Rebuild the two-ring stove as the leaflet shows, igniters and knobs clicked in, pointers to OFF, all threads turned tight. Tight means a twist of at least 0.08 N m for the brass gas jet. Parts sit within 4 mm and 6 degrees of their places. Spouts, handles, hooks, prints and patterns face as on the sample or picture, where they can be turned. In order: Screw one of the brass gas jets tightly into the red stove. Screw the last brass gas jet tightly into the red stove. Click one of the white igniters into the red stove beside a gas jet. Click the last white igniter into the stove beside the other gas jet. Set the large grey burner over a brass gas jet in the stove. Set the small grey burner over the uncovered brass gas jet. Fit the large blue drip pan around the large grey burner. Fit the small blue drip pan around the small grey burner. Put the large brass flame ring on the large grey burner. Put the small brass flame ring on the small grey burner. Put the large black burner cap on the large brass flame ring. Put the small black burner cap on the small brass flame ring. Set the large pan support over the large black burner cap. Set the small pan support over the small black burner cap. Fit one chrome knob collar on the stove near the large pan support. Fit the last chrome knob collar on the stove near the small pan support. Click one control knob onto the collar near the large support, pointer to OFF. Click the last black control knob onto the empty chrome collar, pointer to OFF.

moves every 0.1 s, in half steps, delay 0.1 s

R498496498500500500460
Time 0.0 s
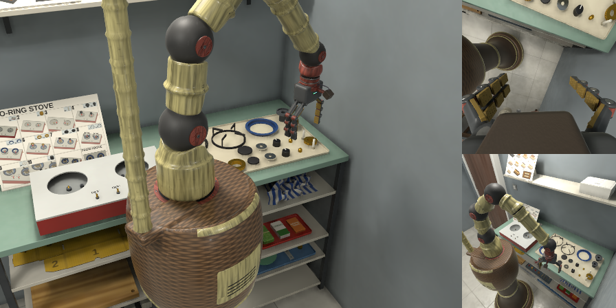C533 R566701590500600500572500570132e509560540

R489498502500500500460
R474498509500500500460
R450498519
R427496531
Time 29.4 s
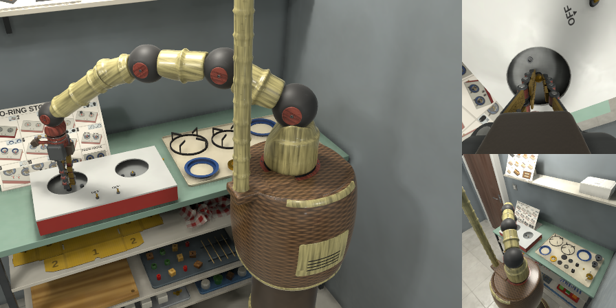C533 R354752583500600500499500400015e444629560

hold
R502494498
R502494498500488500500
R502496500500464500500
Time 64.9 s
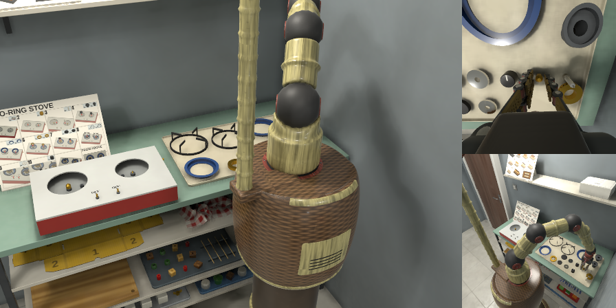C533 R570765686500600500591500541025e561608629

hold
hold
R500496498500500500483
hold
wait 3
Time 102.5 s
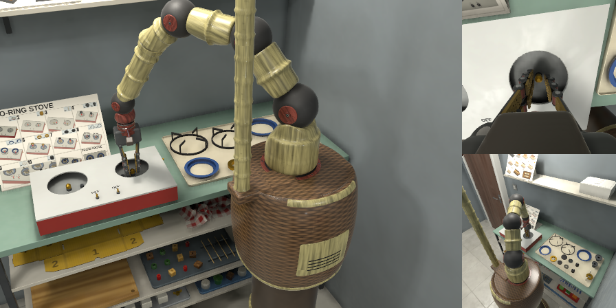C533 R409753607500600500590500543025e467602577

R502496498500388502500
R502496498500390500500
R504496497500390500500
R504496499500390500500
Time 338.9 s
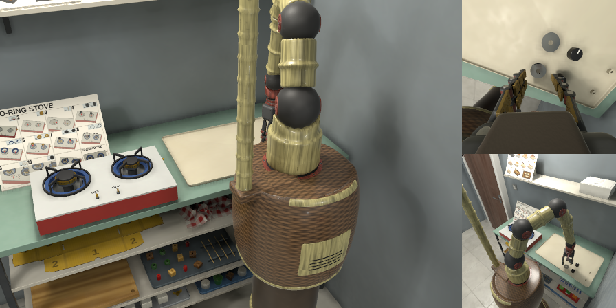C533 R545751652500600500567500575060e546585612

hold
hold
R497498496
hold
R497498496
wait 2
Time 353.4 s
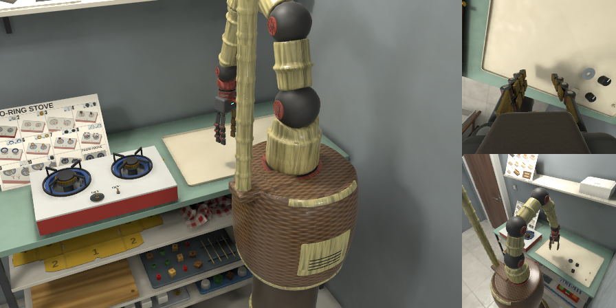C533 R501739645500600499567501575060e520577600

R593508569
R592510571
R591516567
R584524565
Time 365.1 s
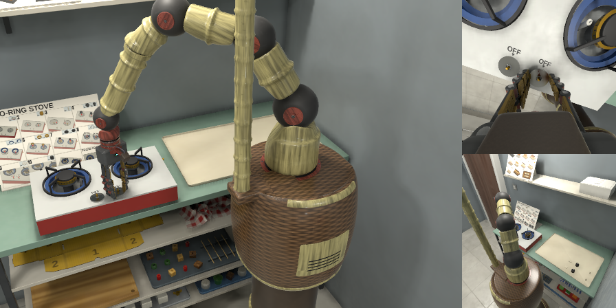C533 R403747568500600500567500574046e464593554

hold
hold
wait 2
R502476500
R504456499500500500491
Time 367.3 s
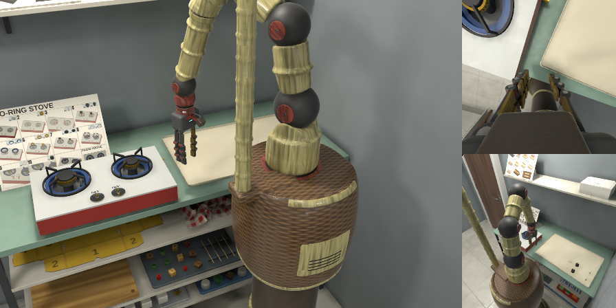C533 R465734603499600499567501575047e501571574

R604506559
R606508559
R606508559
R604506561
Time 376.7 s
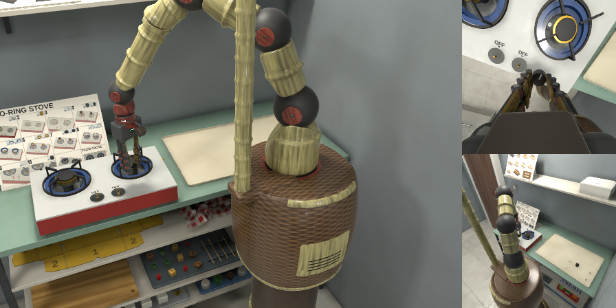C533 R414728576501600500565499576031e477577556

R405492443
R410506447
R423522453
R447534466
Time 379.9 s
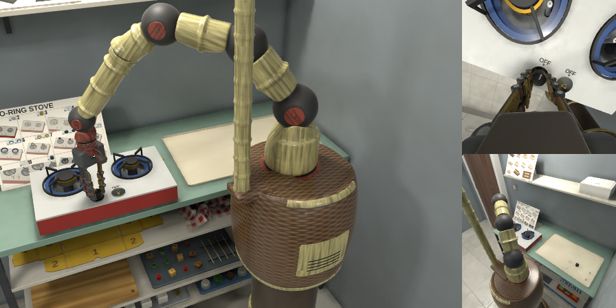C533 R387744560500600500565500576031e458597549

hold
R504498499500500500512
hold
hold
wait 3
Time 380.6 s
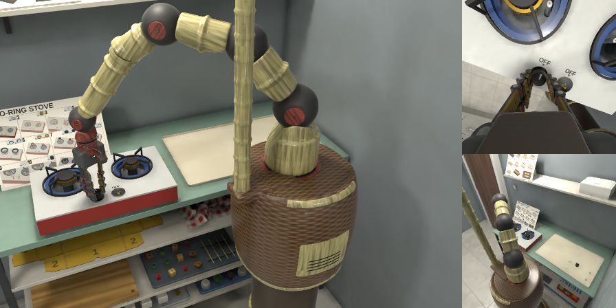C533 R387744560500600500565500576035e458597549

hold
R502494498
hold
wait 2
R502486500
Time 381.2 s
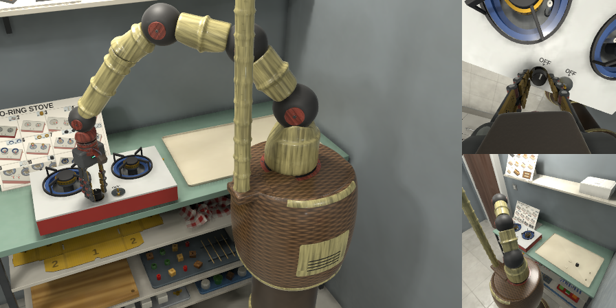C533 R387744560500600500565500576044e458597549

R502474500
R502468500502500500500
R504472499
R502482500
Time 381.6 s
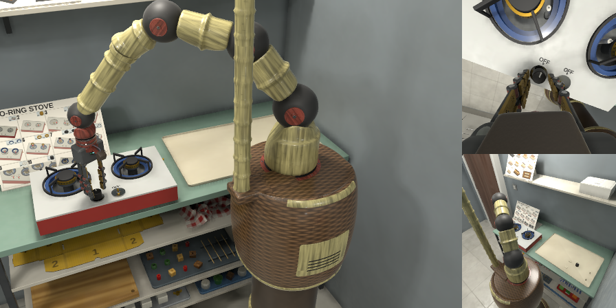C533 R387740560500600501565500576044e460595548

hold
hold
R502496500500500500466
R504496499
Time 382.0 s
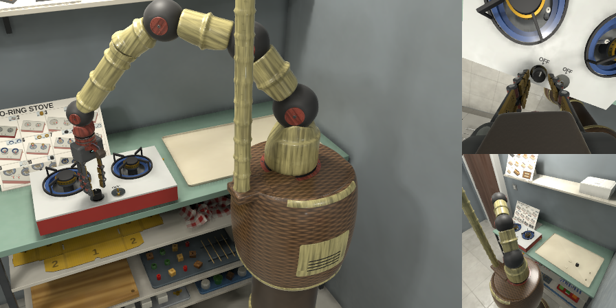C533 R387739561500600501565499576044e460594548

hold
hold
hold
hold
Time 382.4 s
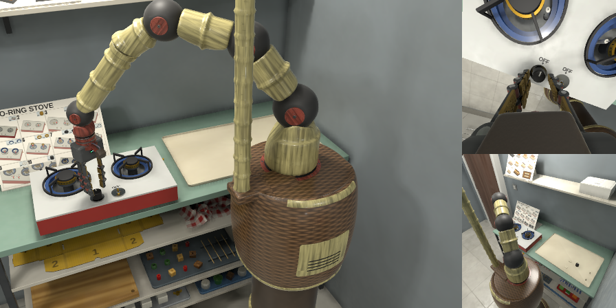C533 R387739561500600501565499576040e460594548

hold
hold
hold
hold
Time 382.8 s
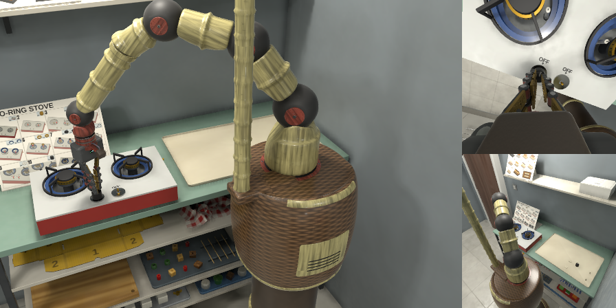C533 R387739561500600501565499576009e460594548

hold
R502502498
R504506499
R504510499
R506510499
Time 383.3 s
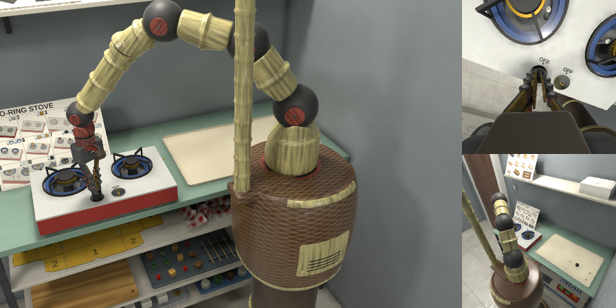C533 R387740561500600501565499576009e460595548

R508514499
R510520498
R512526498
R512530498
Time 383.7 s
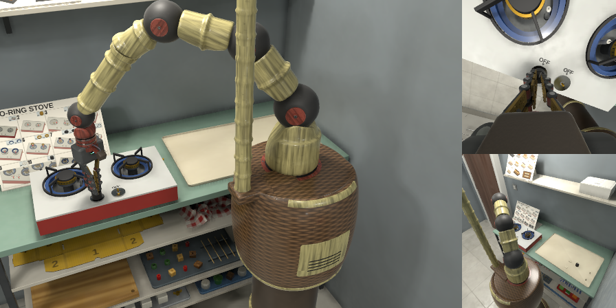C533 R387740561499600501565500576009e459595548

R514536498
R516540497
R516542497
R514540498
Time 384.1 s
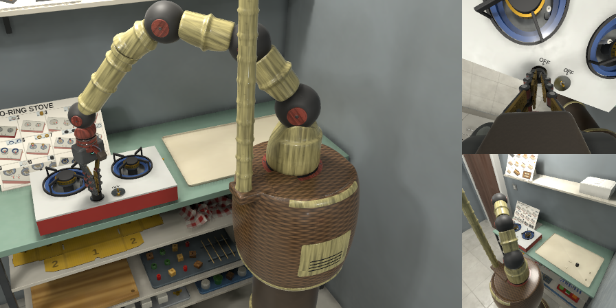C533 R387740561499600501565500576009e459596549

R512528498
R508516499
R506502499
R504492499
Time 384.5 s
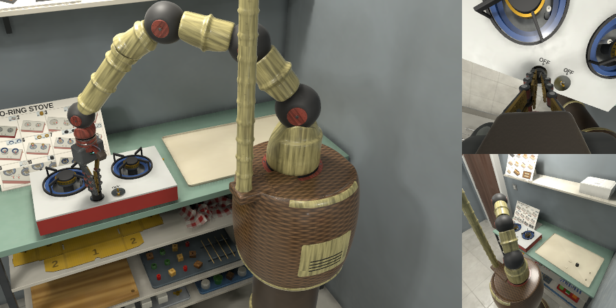C533 R387740561500600500565500576009e459596549

R504490499
hold
hold
R506492497
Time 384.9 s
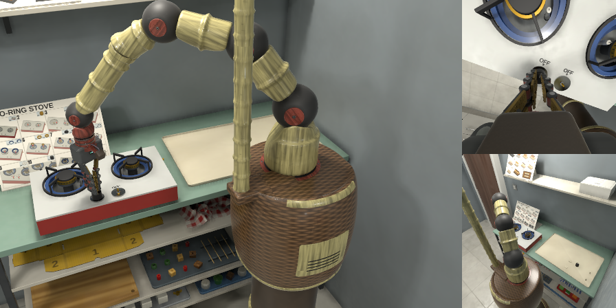C533 R386740561501600500565499576009e459595548

hold
hold
hold
hold
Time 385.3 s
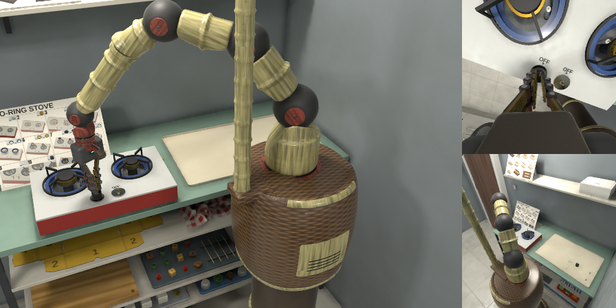C533 R387739561500600501565499576009e460595548

hold
R504476499498500500538
R509456503
R523440516
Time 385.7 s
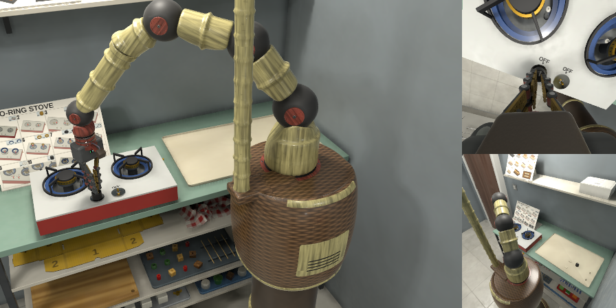C533 R387737561500600500565500576009e460594548

R548442530
R571454548
R590472562
R599492568500500500500
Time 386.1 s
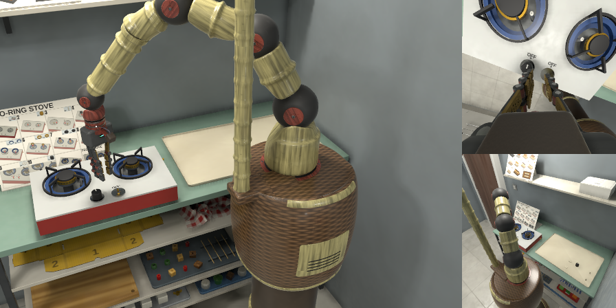C533 R397727568500600500565500576030e468584551

R599502568
R599508568
R599510568
R599510568
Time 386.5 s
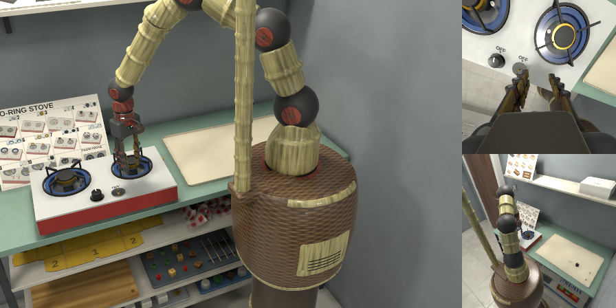C533 R417728582499600499565501576047e478578559

R599510568
R599508568
R599510570
R601510570
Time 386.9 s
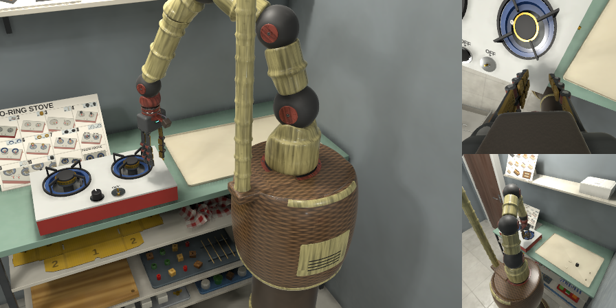C533 R437731596499600499565501576047e487575567

R601510568502502498500
R599510568
R597510568
R599510570
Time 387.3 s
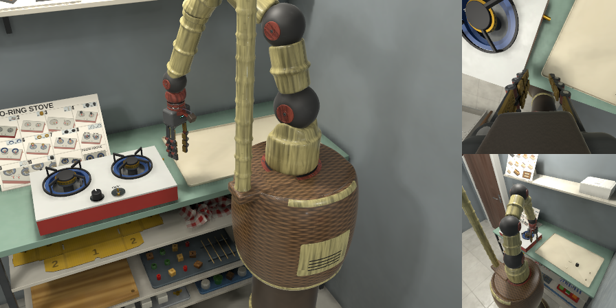C533 R456734610500600499566501575047e496573576

R601512568500500500500
R599510570
R597510570
R599510570
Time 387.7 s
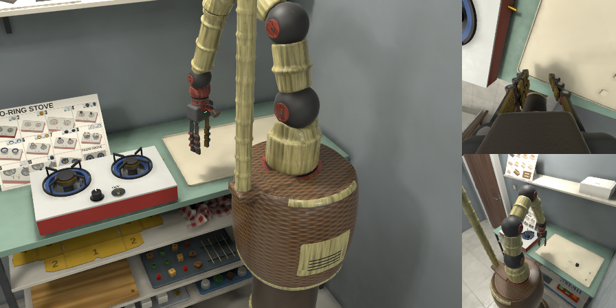C533 R476736624499600499566502575047e506574586

R599510568
R599510570502502498500
R599512570
R599512570
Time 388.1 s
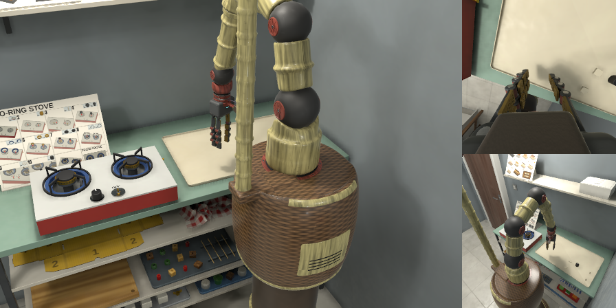C533 R496739638499600499566502575047e516576595

R599510570
R599510570
R599510570
R597512570
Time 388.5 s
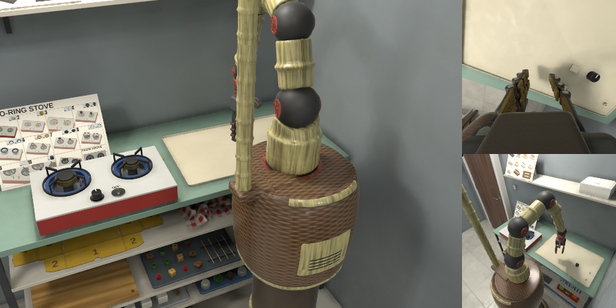C533 R516742652499600499566501575047e528579604

R598510572
R598512572
R598512572
R593518567
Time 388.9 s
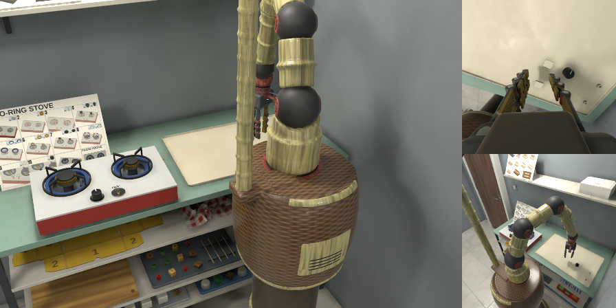C533 R536745666499600499566501575047e539584612

R586520562
R567522549
R549522534
R523518518
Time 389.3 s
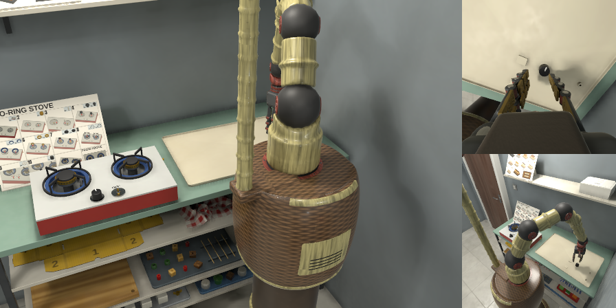C533 R552749677499600499567502575047e550592620

R507512507
hold
hold
R500496498
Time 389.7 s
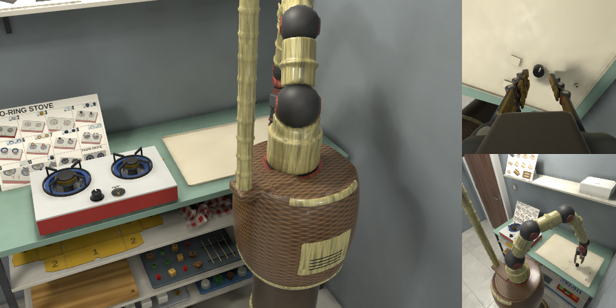C533 R554752679500600499567501575047e551595622

hold
hold
hold
hold
R497496494
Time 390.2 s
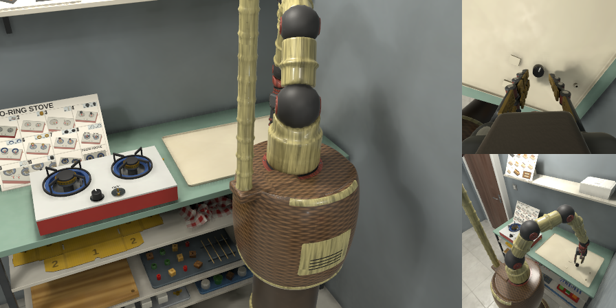C533 R554752679500600499567500575047e551595622

hold
R497496496
hold
hold
hold
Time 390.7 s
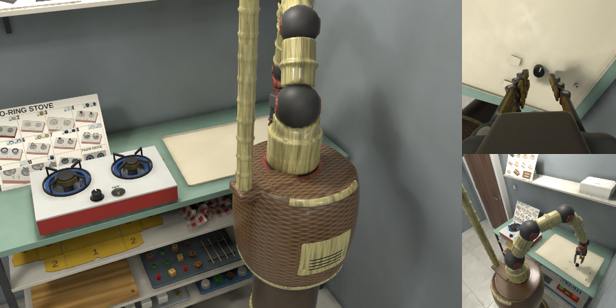C533 R554752679500600499567500575047e551595622

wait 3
R497512496
R497528496502500502500
R497542496
R498540498
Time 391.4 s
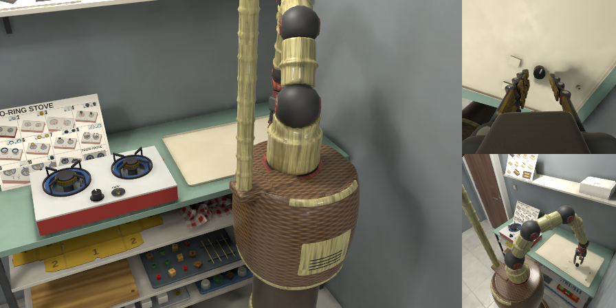C533 R554755679500600499567500575047e551597623

R499536496
R499528494
R500516498
R500508498
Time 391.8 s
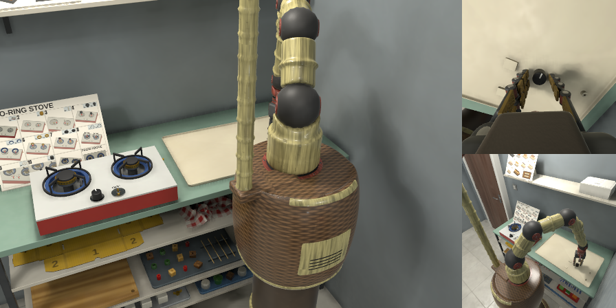C533 R553763679499600500567500575047e552603626

hold
hold
R498496498500500500477
hold
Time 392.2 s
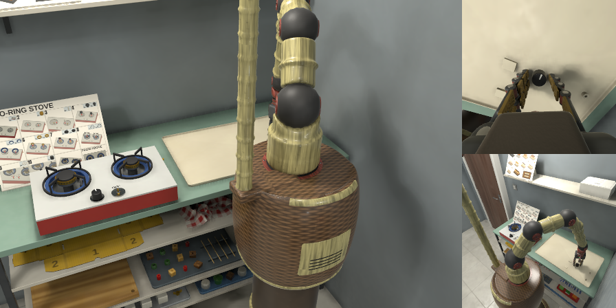C533 R554764679499600500567500575047e552604627

hold
hold
hold
hold
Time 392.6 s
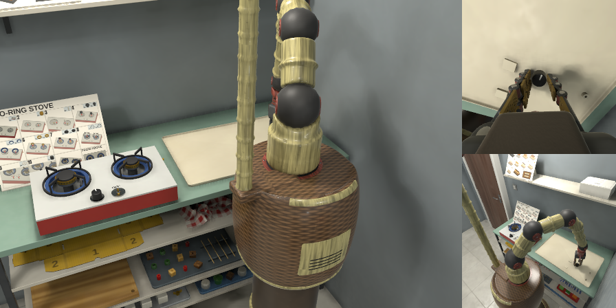C533 R553764679499600500567500575034e551604627

R499496496
hold
hold
R500496498500500500490
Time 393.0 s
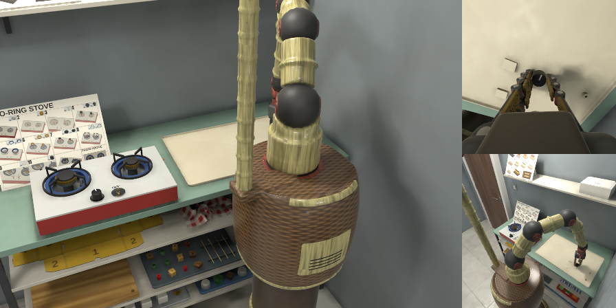C533 R553764679499600500567500575032e551604627

hold
hold
hold
hold
hold
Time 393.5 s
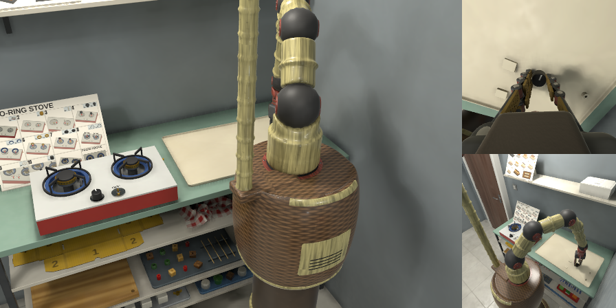C533 R553764679499600500567501575032e551604627

R499482496502500498500
R495466493
R478454481
R458454467
R434458448
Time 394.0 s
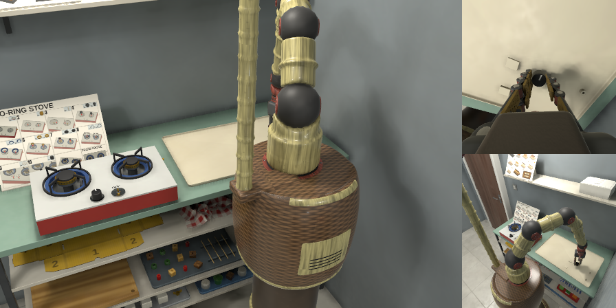C533 R552759678500600501567499575032e550599624

R416462437
R406470429
R406474427
R406476427
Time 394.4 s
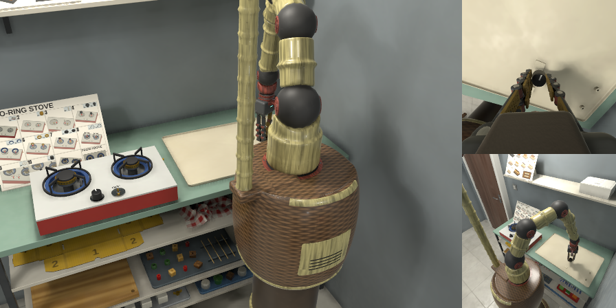C533 R536752666501600501567499575031e540591617

R406476427
R406476425
R406476427
R406476427
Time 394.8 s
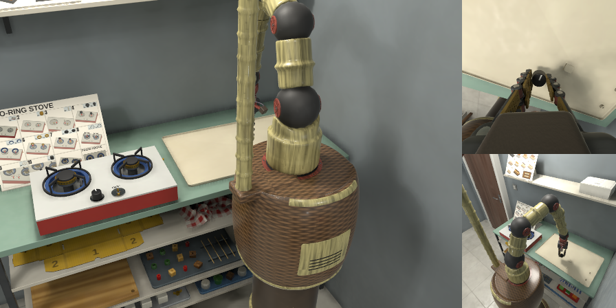C533 R517748652501600501567498575031e528584608

R406476427
R406476427
R406476427
R406476429498498500500
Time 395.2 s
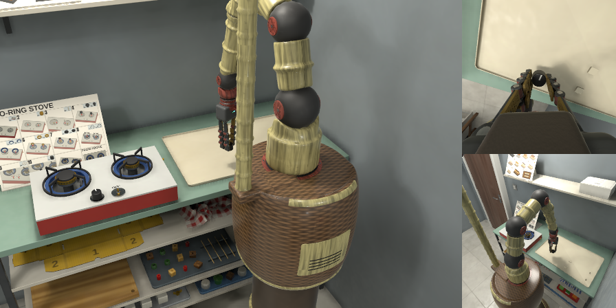C533 R498744638501600501567498575031e516579598

R406476429
R406476429
R408478427
R408476427
